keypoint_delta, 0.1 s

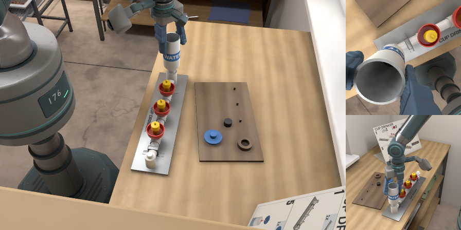R -28 624 836, 0 100 0, -81 0 -59, 60. Base. Camera 795, 0 75 66, 100 0 0

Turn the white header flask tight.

R499500500467501476532501524 B500500500
